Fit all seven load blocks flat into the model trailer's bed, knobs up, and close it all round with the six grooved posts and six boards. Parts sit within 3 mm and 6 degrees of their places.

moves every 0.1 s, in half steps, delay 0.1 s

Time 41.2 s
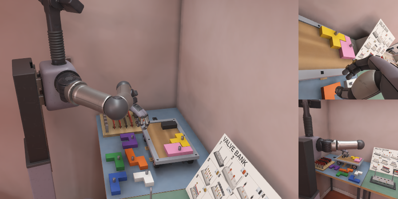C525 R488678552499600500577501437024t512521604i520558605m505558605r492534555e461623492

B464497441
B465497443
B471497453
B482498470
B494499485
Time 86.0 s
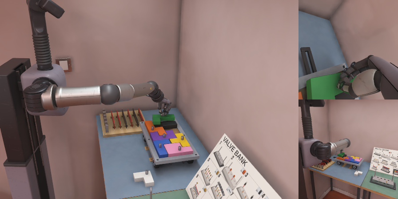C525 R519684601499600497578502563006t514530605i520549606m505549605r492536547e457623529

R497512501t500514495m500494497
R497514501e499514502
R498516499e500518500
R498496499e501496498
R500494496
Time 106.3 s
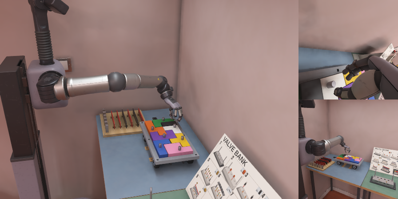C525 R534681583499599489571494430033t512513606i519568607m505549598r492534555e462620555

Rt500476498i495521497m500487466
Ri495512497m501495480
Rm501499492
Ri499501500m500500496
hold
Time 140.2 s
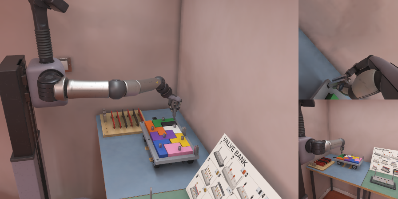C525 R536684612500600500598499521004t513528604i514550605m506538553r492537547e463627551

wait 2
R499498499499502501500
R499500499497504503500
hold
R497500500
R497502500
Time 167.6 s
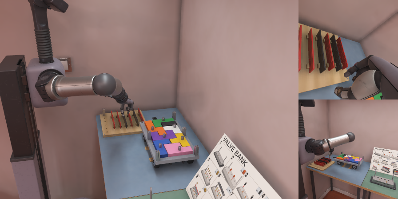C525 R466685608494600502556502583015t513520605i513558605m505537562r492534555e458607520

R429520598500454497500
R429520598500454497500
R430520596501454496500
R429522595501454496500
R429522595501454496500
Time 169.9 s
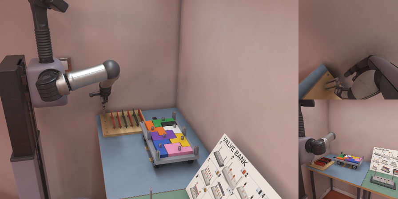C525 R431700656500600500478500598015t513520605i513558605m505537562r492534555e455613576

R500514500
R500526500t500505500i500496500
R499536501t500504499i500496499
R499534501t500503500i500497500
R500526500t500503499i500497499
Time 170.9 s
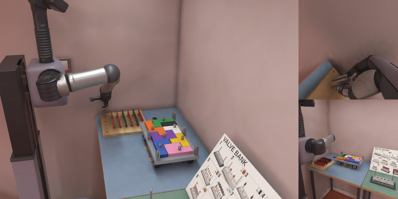C525 R431707656500600500478500598004t513527604i513552605m505537561r492534554e454618578

Rt500506498i501493498m500500497r500500498
Rt500502500i500497500m500500497r500500498
R499486501r500500498
R500470500m500500497
R505448494t501505499i501496499r500501498
R516434482
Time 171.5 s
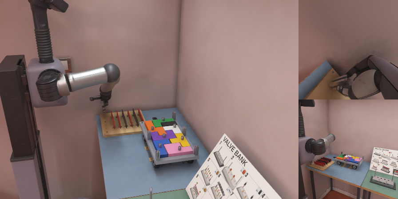C525 R431704657500600500478500598005t513526604i513551605m505537556r492534550e454615577

R541428462e519450441
R563428441e532466407
R581438425t500506498i500494498
R589448416t500507498i501493498
R594460413t500508498i501492498m500501499r500501499
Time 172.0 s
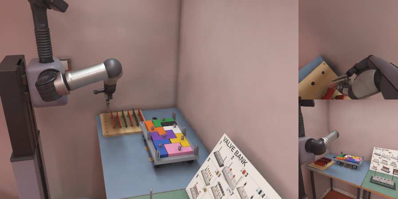C525 R443690646500600500478500598004t513527604i513551605m505537555r492535549e460608559

R596466411t501509498i502491497
R596474411t501510497i501490496m500501499r500501498
R598478411t501509498i501491497m500500499e502536392
R599482411t501508498i501493498e496540404
R598484411500500500500t501505499i501496499
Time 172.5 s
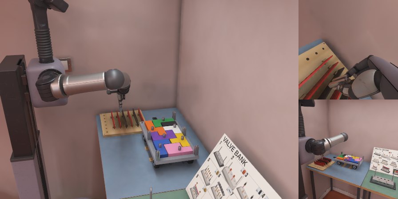C525 R464684627500600501478500598004t513528604i513550605m505538553r492536547e462614534

R600488410m500500501r500500501
R598492411r500499502
R592498419m500499502
R579504429500500500500
R556508448
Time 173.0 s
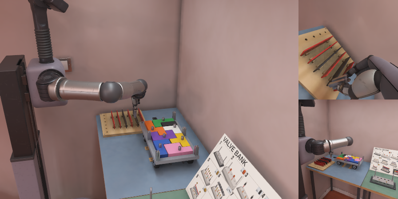C525 R487682607500600501478499598004t513527604i514551605m505537555r492535549e460619522

R536512468
R516508485
hold
R500500500
hold
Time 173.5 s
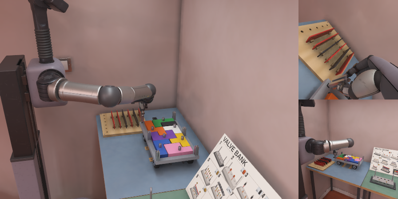C525 R492684602500600501478499598004t513527604i514551605m505537555r492535549e459621520

hold
hold
hold
R497496506
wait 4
R496500502499502499500
R496502502499504499500
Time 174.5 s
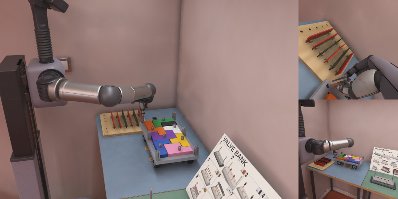C525 R492684603500600501478499598004t513527604i514551605m505537555r492535549e459621521

R496504502499506499500
R497508500499504499500
R497512500
R499514501
R499514501
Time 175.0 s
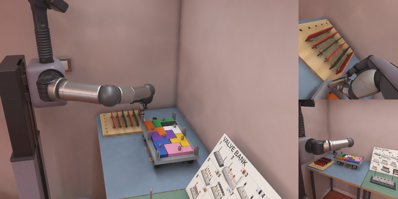C525 R491685602501600500481500598004t513527604i514551605m505537555r492535549e459621521

R499512501
R499512501e501512501
R497512503e500512503
R497510503e500512503
hold
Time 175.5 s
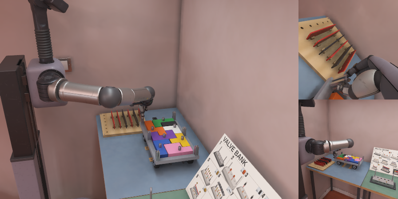C525 R491689602501600500481500598004t513527604i514551605m505537555r492535549e460623521

hold
hold
Rt501506498i500494498
Rt501508498i500493498m500501499
Rt501504499i501496499
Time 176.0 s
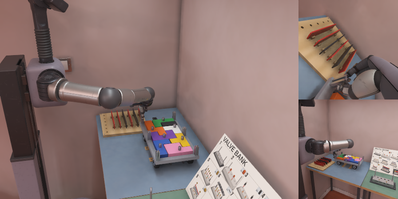C525 R491689602501600500481500598004t513527604i513551605m506538554r492535549e460623521

Rt500501500i501500500m500499500
R499498501t500499500i500502500m500499501
Rt500497500i500503500
Rt500496500i500504500
Rt500494500i500505500m500500501r500500501
Ri499504500m500500504r500499504
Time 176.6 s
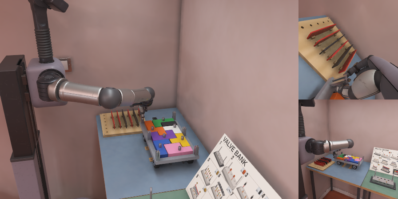C525 R491689602501600500481500598011t513523605i514556605m506536555r492535549e460623521

Rm500500505r500499505
Rm500500505r500499504
Ri500501500m500500502r500500503
Rm500500502r500500502
hold
R499494501
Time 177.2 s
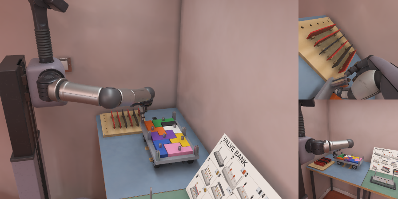C525 R491689602501600500481500598015t513520604i513559605m506536562r492534555e460623521

R499486501
R499470501
R499450501
R499444501
R497450500
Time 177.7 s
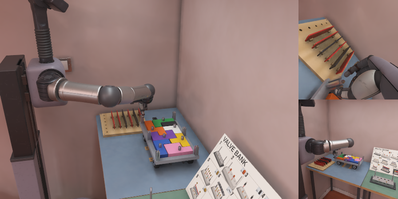C525 R491682602501600500481500598015t513520604i513559605m506536562r492534555e459620520

R496466502
hold
hold
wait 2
Ri500501500m500500501
Rt500494501i500508501m499501508
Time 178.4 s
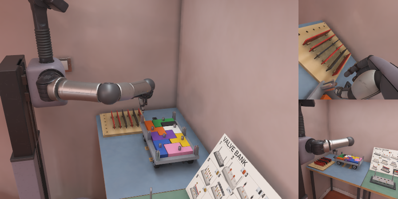C525 R491678602501600500481500598015t513520604i513559605m506536562r492534555e459618520

Rt500483502i501515502m498510527
Rt500475500i504524500m498533539
Rt500476497i505519498m499545533
Rt500485497i505514497m502542516
Ri504507498m502525502
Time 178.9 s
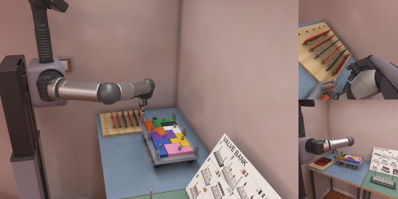C525 R491678602501600500481500598071t512494605i517584606m503572605r492534555e459618520

Rm501511499
hold
R497496503500502500500t500507501i500489501m500492500
R492492506500506500500t500511501i500485501m500488500
R483490512500516500500t500515501i500486501m500488500
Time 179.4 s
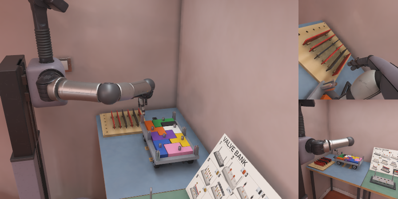C525 R491678603501600500482500598072t513496604i520579605m505581605r492534555e459617520

R472494521499526499500t500512500i500488500m500488500
R463500528499536499500t500512500i500488500m500488500e494470495
R456504533500542500500t500513500i500489500m500488500
R452508534500546500500t500512500i500488500m500488500
R452510534500546500500t500511500i500494500m500488500
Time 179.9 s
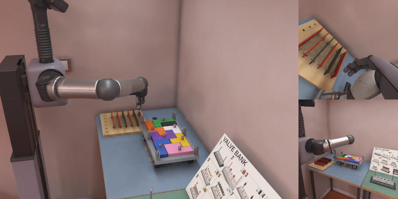C525 R485678607501600499504501600038t513513605i520563606m505565605r492534555e458610520

R452512534500546500500t500509500i500494500m500495500
R452514534501546501500t500503500m500496500e495430558
R450518533501546501500i500498500m500499500e499458554
R449520535501546501500t500504499i500497499m500496499r500500499
R452520534501548501500t500502500i500499500m500499500r500499500
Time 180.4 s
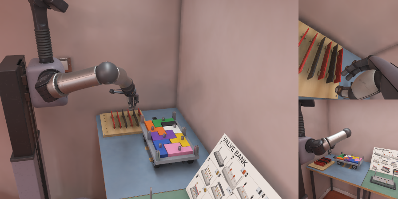C525 R474682615500600498540501592020t513523605i520555605m505555605r492534555e458599530

R455518537503548500500t500504499i500498499m500498499r500499500
R456518536501548499500t500499500i500501500m500501500r500500501
R455520537501548499500t500499500
R453524536500548500500
R453526536500548500500
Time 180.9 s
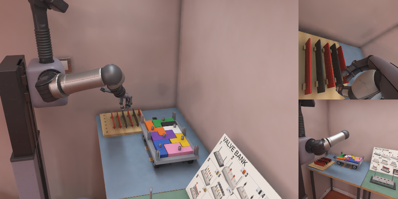C525 R464686622500600499570501572018t513524604i520555605m505555605r492534556e461607540

R452526534500546500500
R453528536501546499500
R452532534501546499500
R452534534501546499500
R453538533500544500500
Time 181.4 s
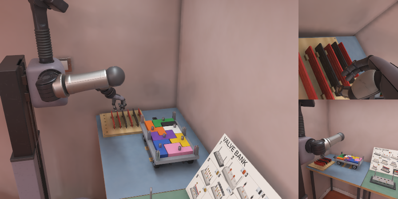C525 R455692629500600500588500547018t513524604i520555605m505555605r492534556e461615558

R457540529500542500500
R464540524500534500500e483548563
R477536516500522500500
R486528509500512500500
hold
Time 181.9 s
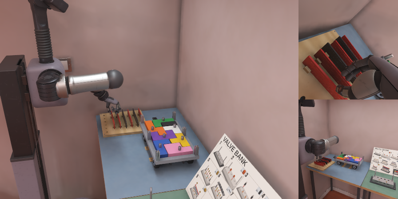C525 R448700634500600500597500523018t513524604i520555605m505555605r492534556e458624570

hold
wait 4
R501500499
hold
hold
hold
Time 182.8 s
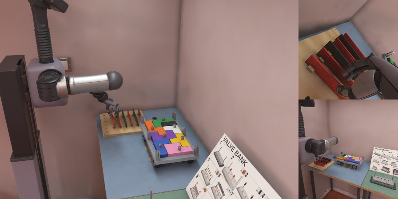C525 R447702634500600500598501522018t513524604i520555605m505555605r492534556e458624570

R499512499
R497522500t500503500i500497500m500497500
R497530500i500499500m500499500r500500499
R499528501i500498500m500498500
R499522501t500502500
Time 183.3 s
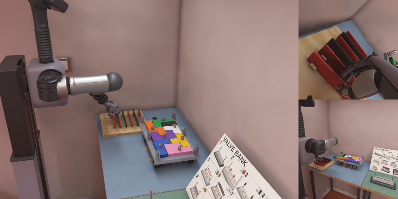C525 R447706634500600500598500521014t513526604i520553605m505553605r492534555e458626571

R500514500t501506498i499496499m500497499r500500498
Rt500501500i500499500m500499500r500500501
Rt500504499i500498499m500498499r500500499
Rt500498500i500501500m500501500r500500501
Rt500503499i500498500m500498500r500500499
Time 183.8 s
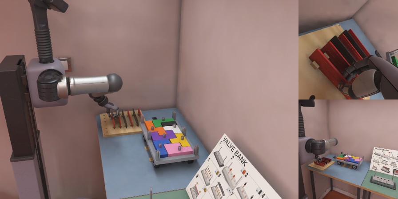C525 R447708634499600500598501522008t513530603i520550604m505551604r492534555e457627571

Rt500501501i500498501m500497501r500500501
Ri500497501
Rt499501501i500496500m500496500
Rt500503501i500495500m500495500
Rt500504500i500494500m500495500
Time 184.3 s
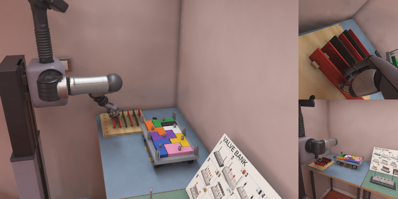C525 R447708634500600500598501522002t513531605i520546606m505547605r492534555e457627571

Rt500499500m500495500
Rt500505498i499498499m500499499
Rt501510496i499497498m500498498r500500498
Rt501515495i499497498m500498498
R497492500i499497498m500497498r500500497
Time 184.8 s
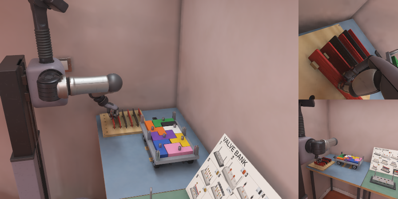C525 R448708634500600500598500521000t513532605i520544606m505545605r492534554e457627571

R497480500i499497498e503496494
R503456497t501512496i499496498r500500498
R512432490501500499500i499496497r500500498
R530414473
R551410457500500497500t502512496m500496498r500500498
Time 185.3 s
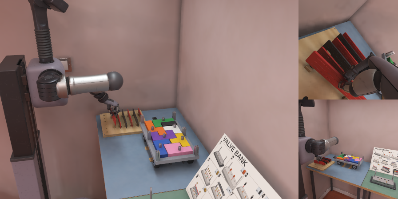C525 R449698633500600500598500521000t512533604i519545606m505546605r492534551e459621567

R568416441e520440407
R581428430r500500498
R588438426
R590448423500500497500
R593454423t501510496m499495497r500501499
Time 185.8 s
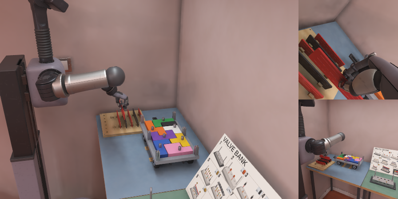C525 R469682616501600500598499522000t513533604i519545605m506546605r492534548e462609546

R593460420e487478393
R596464420500500497500e483488397
R597470418
R599472417500502497500r500501499
R599476417500502497500
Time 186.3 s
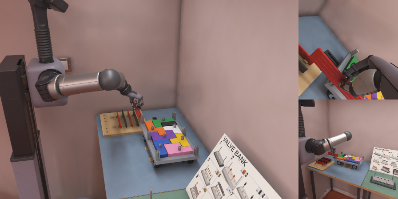C525 R488676601503600500598497522000t513533604i519545605m505546605r492535548e458606524

R599478417
R599480417501500496500
R597482416e477510446
R599484417
R599488417500500497500
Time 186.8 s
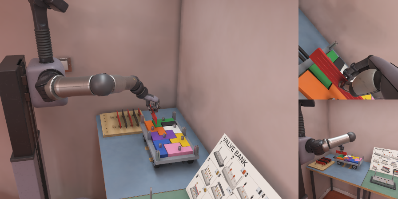C525 R509672582504600501598495521000t513533604i519545605m505546605r492536547e453606511

R599490417
R597492418500500497500
R599494417500500497500
R599498417501500496500e506522500
R599504417e513530509
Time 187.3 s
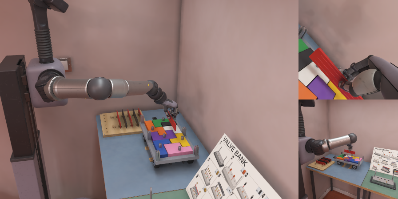C525 R533671562506600502597494521000t513533604i519545605m505546604r492536547e452609509

R592510421e513532515
R584514430498500496500e521536525
R564518445e516532523
R541520464
R520516481
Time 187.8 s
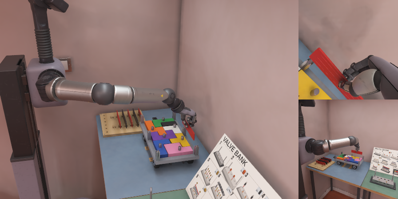C525 R548674550507600501597493521000t513533604i519545605m505546604r492536547e456616513

R507508493
R501502499
hold
hold
hold
hold
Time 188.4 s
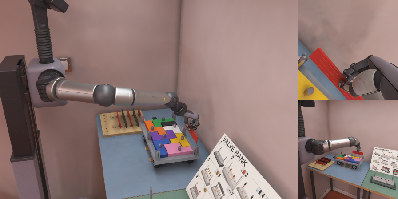C525 R549676549508600501597492521000t513533604i519545605m505546604r492536547e456617514

hold
R496496504
hold
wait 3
R499502501497500506500
R500506503493498510500
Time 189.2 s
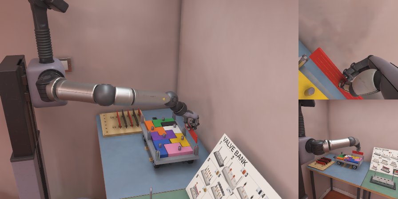C525 R549676549507600501597493521000t513533604i519545605m505546604r492536547e456617514

R500510503
R499510504
R497510500499500501500
R496512502
R496510502
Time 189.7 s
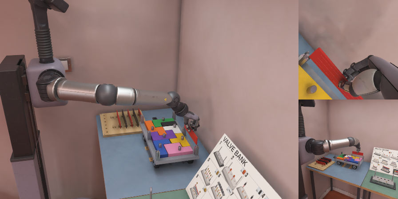C525 R549678549503600498597498522000t513533604i519545605m505546604r492536547e458618517

R497506503
hold
hold
hold
R499506501497502500500
R499516501
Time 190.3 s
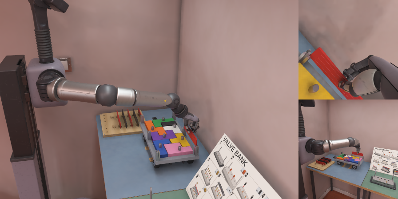C525 R549680549503600498597498522000t513533604i519545605m505546604r492536547e458618517

R497528503
R497534503
R496534502
R497532500
R499524501
